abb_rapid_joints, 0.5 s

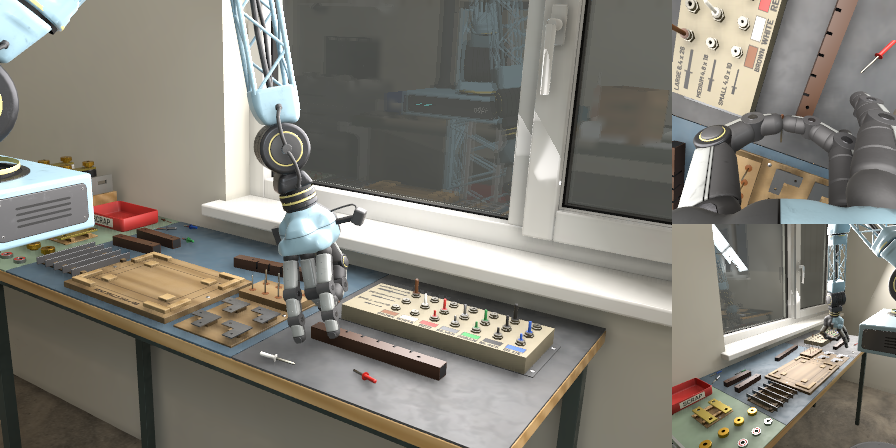R joints 23 39 -13 133 9 -9 125, 472 -342 56, 16 -29 -94, -96 -25 -8, 0, tips 0 -13 158, 30 95 176, 0 7 160, -30 94 177. Torso joints 513. Camera -450 -945 509, 80 53 -27, 55 -83 2
MoveAbsJ [23.5,39.2,-13.0,133.4,8.6,-8.9,125.2], vmax, fine, tool0;
g_MoveTo 0.0;
Set_thumb [0.0,-12.8,157.5];
Set_index [30.3,94.6,176.5];
Set_middle [0.0,6.8,159.8];
Set_ring [-30.3,94.1,176.7];
Set_torso [512.8];

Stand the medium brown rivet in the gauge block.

MoveAbsJ [8.6,48.5,-24.0,133.1,20.9,-40.7,108.7], vmax, fine, tool0;
Set_thumb [0.0,-8.9,155.1];
Set_index [30.3,94.5,176.5];
Set_middle [0.0,0.2,156.0];
Set_ring [-30.3,94.0,176.7];
